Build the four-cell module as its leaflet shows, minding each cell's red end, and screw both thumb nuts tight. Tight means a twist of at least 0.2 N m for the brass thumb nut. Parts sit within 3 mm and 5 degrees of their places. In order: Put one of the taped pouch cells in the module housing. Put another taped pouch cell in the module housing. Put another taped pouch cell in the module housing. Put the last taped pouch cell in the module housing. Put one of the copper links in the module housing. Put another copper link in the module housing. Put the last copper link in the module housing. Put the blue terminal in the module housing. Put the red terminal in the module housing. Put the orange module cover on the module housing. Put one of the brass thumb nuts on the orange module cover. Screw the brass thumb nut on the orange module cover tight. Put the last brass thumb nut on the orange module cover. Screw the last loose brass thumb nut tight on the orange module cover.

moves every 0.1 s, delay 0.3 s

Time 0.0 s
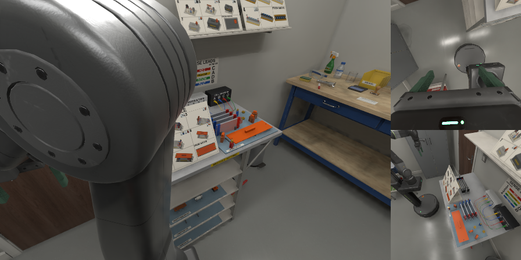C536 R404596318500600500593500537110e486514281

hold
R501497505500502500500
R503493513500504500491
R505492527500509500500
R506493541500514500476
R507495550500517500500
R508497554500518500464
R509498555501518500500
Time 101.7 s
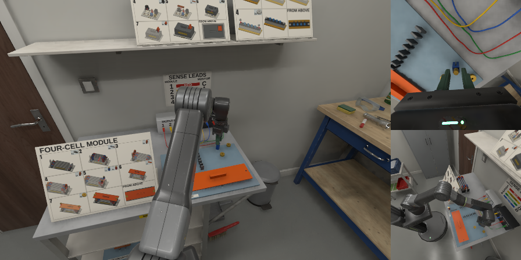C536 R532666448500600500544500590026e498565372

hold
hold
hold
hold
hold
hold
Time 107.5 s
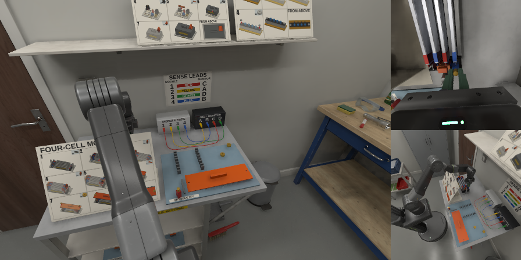C536 R417655436501600499478501597011e440554357

R501503499
hold
hold
hold
R500500499500500500515
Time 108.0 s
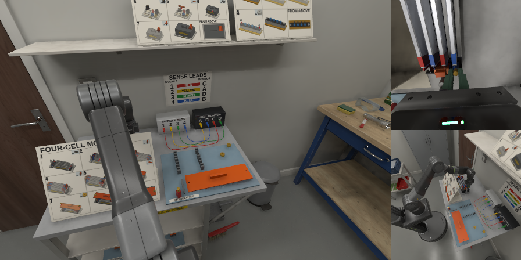C536 R418660436501600499478501597011e439556358

R500500499500500500511
hold
hold
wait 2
R501494499
R501485499
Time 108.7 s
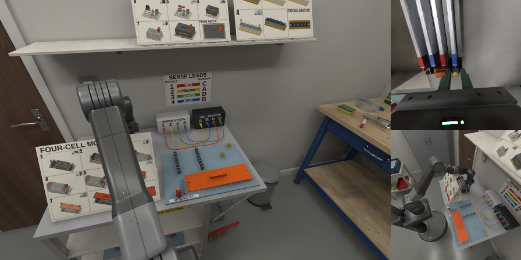C536 R418660436501600499478501597022e439556358

R502478500
R505476501
R516481503500498500500
R531487506500496500500
R544493505500494500505
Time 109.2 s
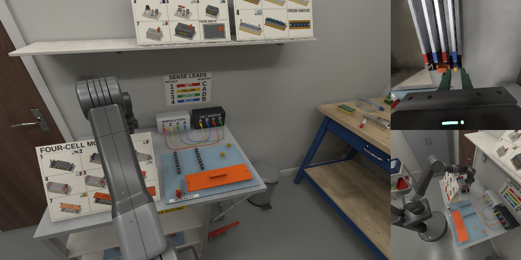C536 R418653436501600499478501597022e440554357

R552496499500493500500
R554499490500493500503
R552501482500493500500
R547502474501494500500
R542502466501494500500
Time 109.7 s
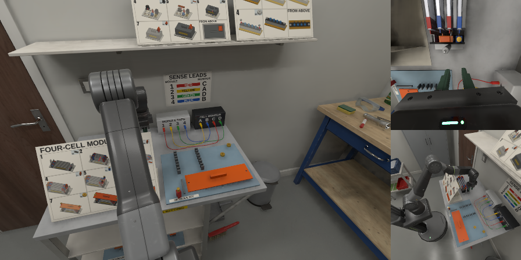C536 R439648437501600499468501595027e450549356

R538503459500494500500
R534504456500495500500
R529504454500496500500
R526504451500496499500
R523504449500496499500
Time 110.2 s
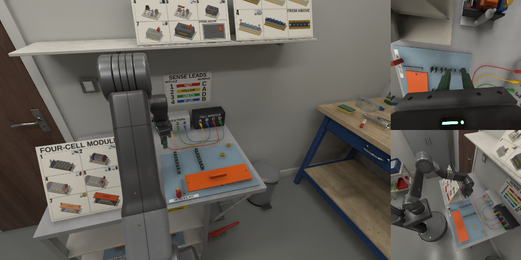C536 R463650420500600500457500590025e463537347

R520504448500496500504
R518505448499496500500
R516506447499497500500
R513507452500497500500
R510507460500498500497
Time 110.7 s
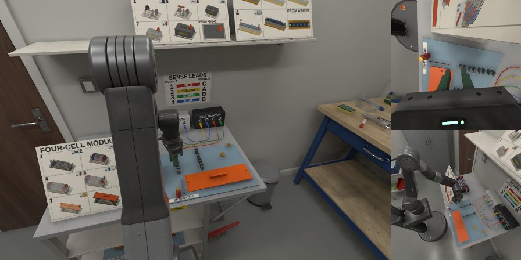C536 R476653393500600500450499587025e470526333

R507506472
R504504483500499499500
R502503491
R501502495
R500502498
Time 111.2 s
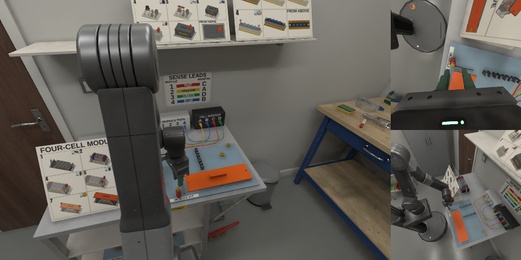C536 R482657373500600500447500585029e473521322

hold
hold
hold
hold
hold
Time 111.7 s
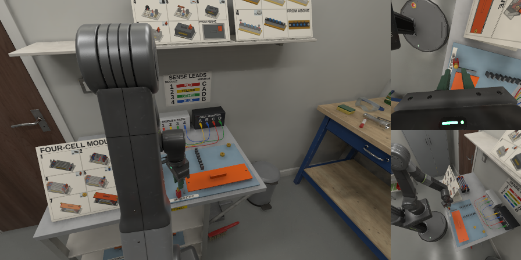C536 R482658371500600500446500584026e473521322

hold
R499500500
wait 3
R500508499
R499516499
R499520500
R500518500
R500511499
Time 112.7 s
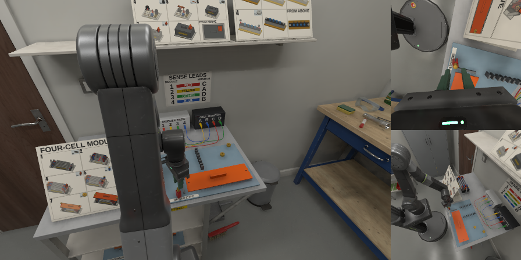C536 R482659371500600501446500584026e472522324

hold
hold
R500499499500500501473
hold
hold
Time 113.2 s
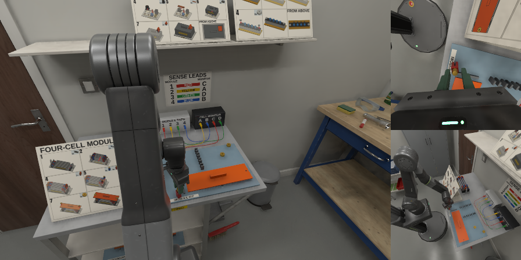C536 R482667371500600500446500584026e471525331

hold
hold
hold
hold
hold
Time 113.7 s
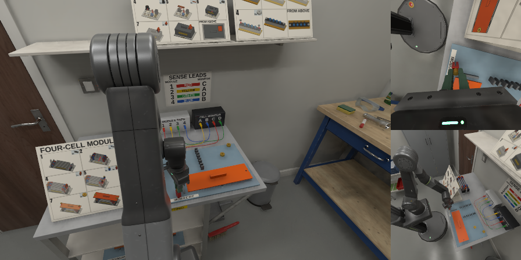C536 R482667371499600500446499584011e471525331

R500491501
R499481505
R496475518500501500500
R493474533500502500500
R491477544500503500500
R489480549500504500500
R487483550500504500500
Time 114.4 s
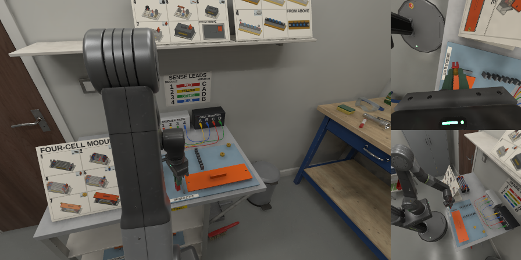C536 R481658377500600500447500585011e472523327

R486484550500504500500
R485485550500505500500
R483485549501505500500
R479486548501505500500
R474486544501506500500
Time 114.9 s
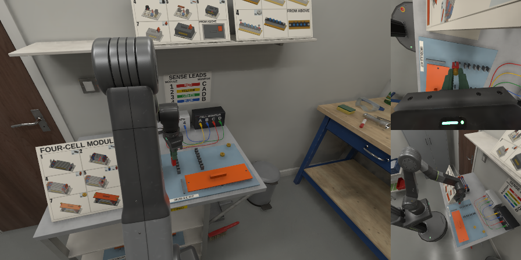C536 R474648404500600499454501589011e470527334

R465487537500507501500
R458489527500508501500
R451493512501507500500
R447496498501507500500
R447500486500506500500
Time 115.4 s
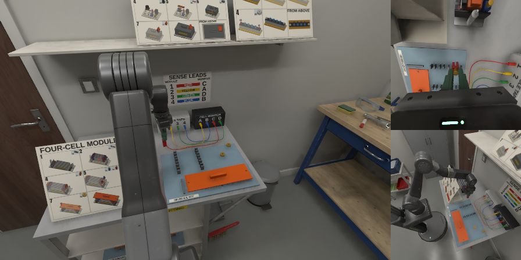C536 R459641428499600499465500594011e463536347

R450505480500505500500
R456510478500504501500
R463513479500503501500
R476513484
R488512491
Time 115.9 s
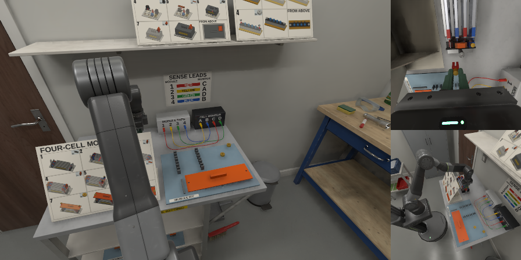C536 R431642424500600500476500597011e451539346

R496508496
R499504499
R500502499
hold
hold
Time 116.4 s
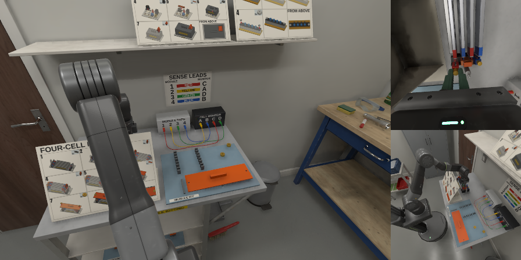C536 R422648419500600500478500598011e445540344

hold
hold
R501499499
hold
hold
R501499499
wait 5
R500504499501500499500
R499510499
R499514499
R501515499
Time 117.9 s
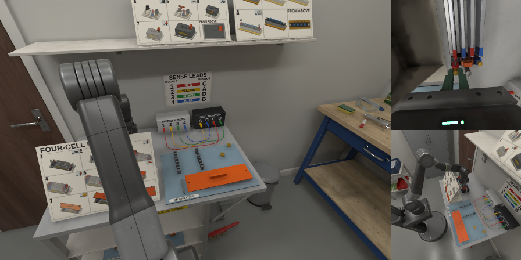C536 R422649419500600500478500598011e445540344

R502514499
R502512499
R501510499
R500507500
R500503499
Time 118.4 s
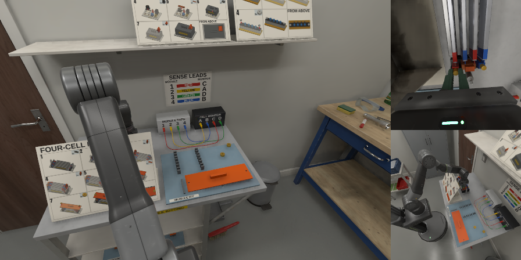C536 R422656419500600501478500598011e443543346

R501500499
R501499499
hold
R500499499500500500514
R500499499500500500511
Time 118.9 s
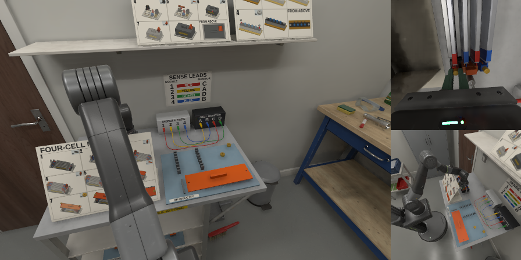C536 R422660419500600501478499598011e442544348

hold
hold
R501498499
R501490499
R501481499
R500474500
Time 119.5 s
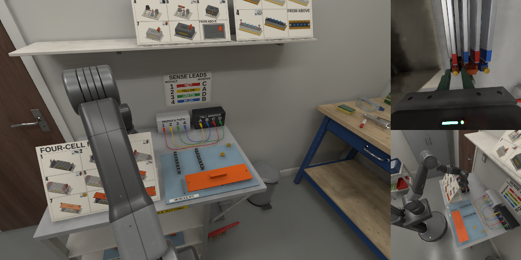C536 R422660419500600501478500598022e442544348

R502472501
R509479508
R519489516500500500503
R532497523500500499500
R543500524500500499505
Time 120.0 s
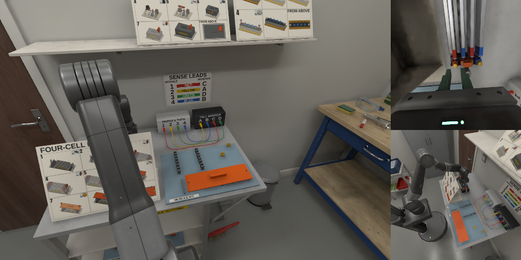C536 R422648420500600501478499597022e444540344

R551503517
R554504509501500499500
R555505500
R554505492
R553506486
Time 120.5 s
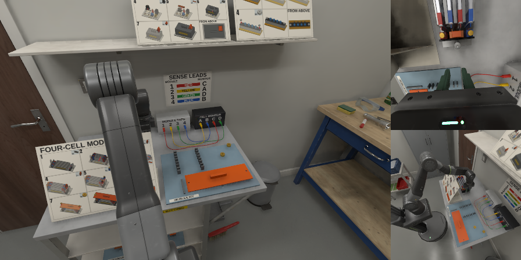C536 R444648430501600500478500598027e453542350

R552506482500500499505
R550506478
R549506476500500499500
R549506475
R548506474500501499506
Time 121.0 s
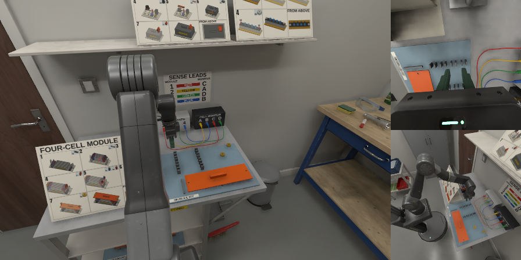C536 R473651424502600501478500597027e466538350

R547507472
R547507472500500499497
R547507472
R547508473500500498500
R544508475
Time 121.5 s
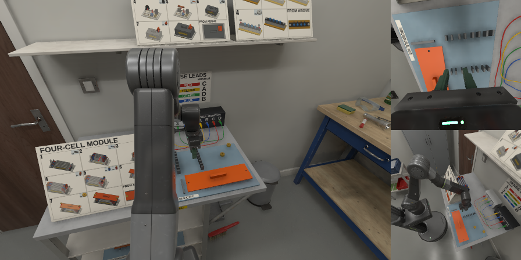C536 R500655411503600501479500598033e479534345

R538508477
R527507483
R516505490
R507504494
R503502496
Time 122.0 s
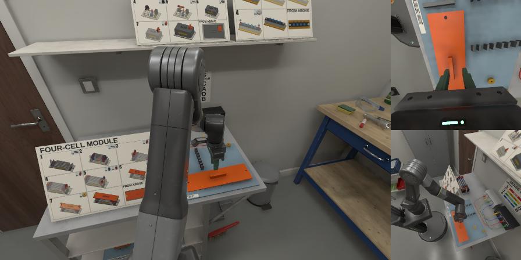C536 R523660398504600501478500598030e491533342

R501501498
hold
hold
hold
hold
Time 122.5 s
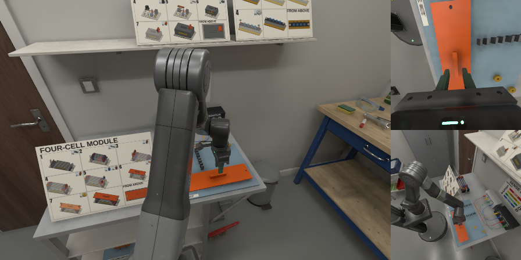C536 R527662396505600501478500598030e494533343

hold
hold
R498500499
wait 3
R499505498501500500500
R499511498503500500500
R499517498503500501500
R498520498503500501500
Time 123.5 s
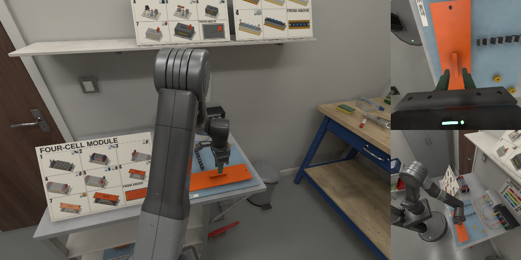C536 R526663396505600501478500598030e494533343

R499518499
R499514499
R499507498
hold
hold
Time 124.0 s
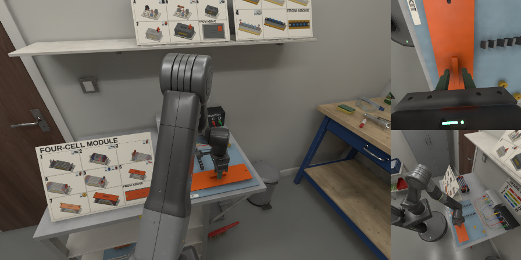C536 R526672395504600505478496598030e495537347

R500499499500500500470
hold
hold
hold
R499499499
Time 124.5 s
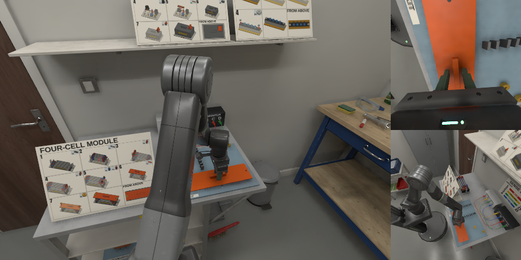C536 R526674395504600505478496598030e496538349

hold
R499500499501500500500
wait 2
R498490500
R496479502500500500500
R486471510
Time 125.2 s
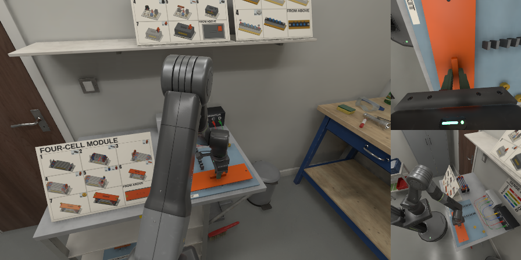C536 R526673395504600505478496598013e496538349

R475468520
R466470527
R461475529
R458479529500500501500
R457481528
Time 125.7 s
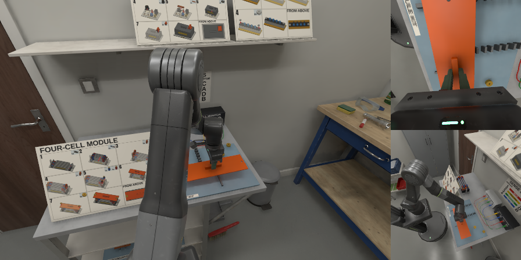C536 R518661402504600505478496598013e491534344

R455483526499500501500
R453484524
R451485522
R450486520500500501500
R449487517
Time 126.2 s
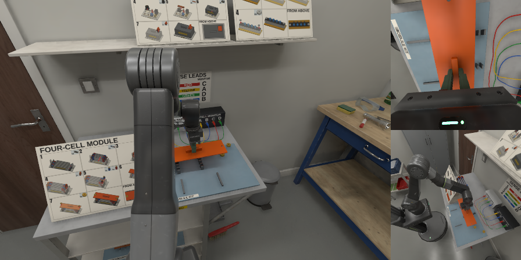C536 R495651418503600503479497598013e479533345

R449488515
R447489512500499501500
R446490509499499501500
R446491506499500501500
R446492503
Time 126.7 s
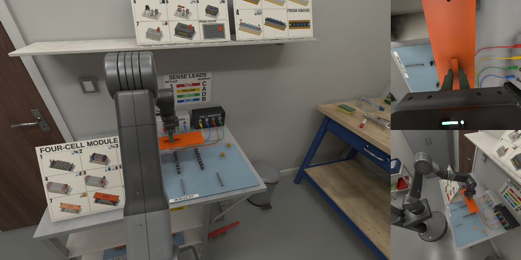C536 R467644428502600503478498598013e466536347

R446493500500500501500
R445493498
R445495495
R446497493499500501500
R447498490
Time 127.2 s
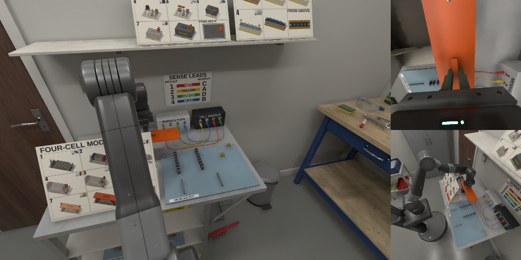C536 R437640430501600502478499598013e453540348

R447499488
R447502486
R451505485500500501500
R462508487
R474508491
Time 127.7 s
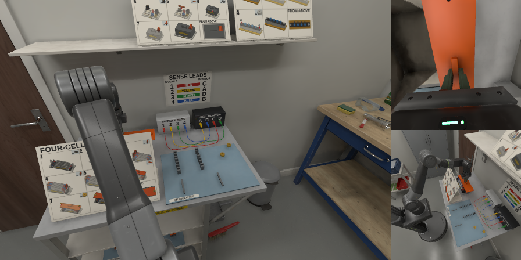C536 R406640426501600501478500598013e439544346

R487508495
R495505497
R499502498
hold
hold
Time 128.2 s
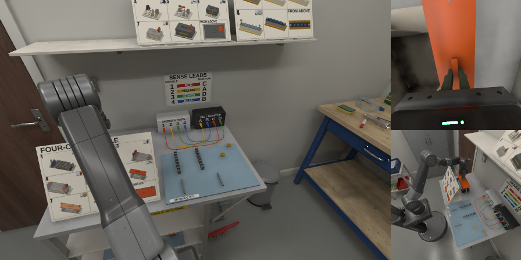C536 R391645421500600500478500598013e430549345

R501499500
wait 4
R502499499
R503499499
R503498499
hold
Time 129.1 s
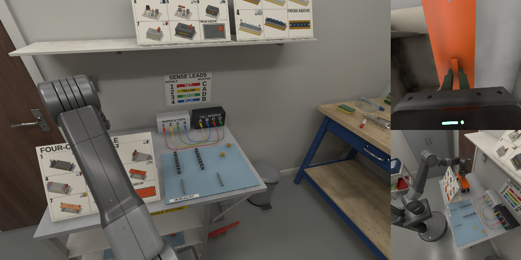C536 R390645421500600500478500598013e429549345

hold
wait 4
R501500500
R501502500
R500504499
R500504499
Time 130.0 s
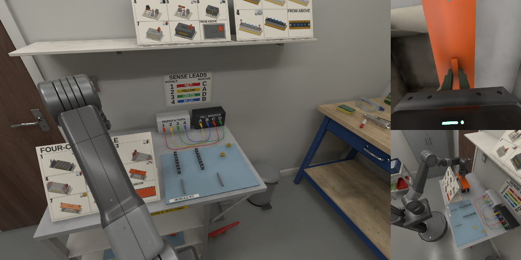C536 R391645421500600500478500598013e430549345

R500504499
R501505500
R501505499
R501504499
R501503499
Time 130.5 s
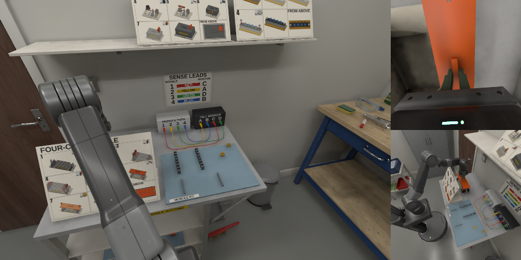C536 R391647421500600500478500598013e429550346

R501504499
R501504500
R501504500
R501504499501500501500
R501502499
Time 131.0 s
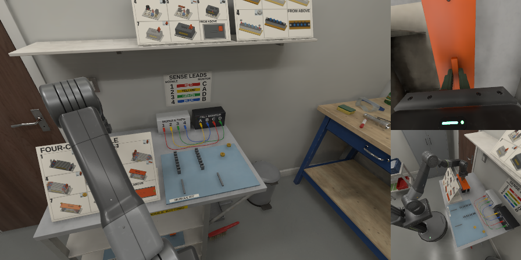C536 R391651421500600500478500598013e428551346

R501499499
hold
hold
R501499499500500500514
R501499499500500500511
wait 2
